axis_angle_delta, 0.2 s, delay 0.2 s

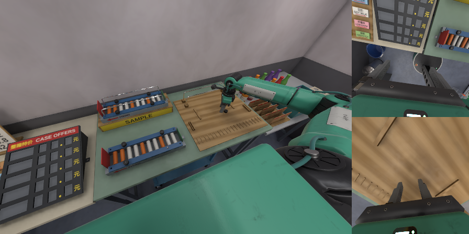R 519 -519 911, -1 1 -100, 79 -61 -1, 43. L 352 412 1173, 0 0 -100, 0 -100 0, 110. Base. Head -22 50. Camera 125 -29 1475, 60 -24 -77, -37 -93 0

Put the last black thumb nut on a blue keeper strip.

right position: 0.2 -5.0 -1.2; rotation: 0.00 -0.01 1.00 16.8
left position: 0.0 0.0 0.0
base: 0.0 0.0 0.0
head: 0.1 0.0
